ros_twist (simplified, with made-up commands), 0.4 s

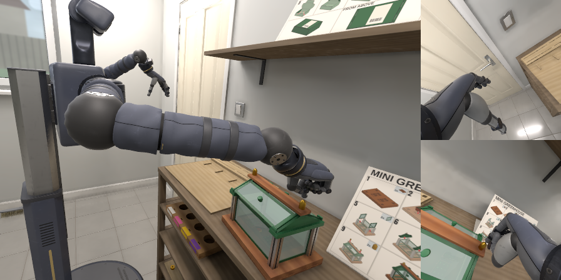R 425 -704 228, 34 2 -94, 91 -24 33, 0, tips 21 44 80, 18 46 124, 6 44 74, -10 40 66, -22 38 60. L 457 258 388, 0 0 -100, -100 0 0, 96, tips 15 12 123, 21 -106 124, 4 -106 125, -13 -107 122, -28 -104 102. Base. Camera -79 -930 484, 60 75 -26, 79 -61 8

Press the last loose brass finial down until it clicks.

right_twist: {linear: {x: -0.072, y: 0.017, z: 0.145}, angular: {x: 0.00, y: 0.00, z: 0.00}}
right_gripper: {position: 0.000}
right_thumb: {thumb_x: 0.000, thumb_y: 0.000, thumb_z: 0.000}
right_index: {index_x: 0.000, index_y: 0.000, index_z: 0.000}
right_middle: {middle_x: 0.000, middle_y: 0.000, middle_z: 0.000}
right_ring: {ring_x: 0.000, ring_y: 0.000, ring_z: 0.000}
right_little: {little_x: 0.000, little_y: 0.000, little_z: 0.000}
left_twist: {linear: {x: 0.000, y: 0.000, z: 0.000}, angular: {x: 0.00, y: 0.00, z: 0.00}}
left_gripper: {position: 0.096}
left_thumb: {thumb_x: 0.000, thumb_y: 0.000, thumb_z: 0.000}
left_index: {index_x: 0.000, index_y: 0.000, index_z: 0.000}
left_middle: {middle_x: 0.000, middle_y: 0.000, middle_z: 0.000}
left_ring: {ring_x: 0.000, ring_y: 0.000, ring_z: 0.000}
left_little: {little_x: 0.000, little_y: 0.000, little_z: 0.000}
cmd_vel: {linear: {x: 0.000, y: 0.000}, angular: {z: 0.000}}
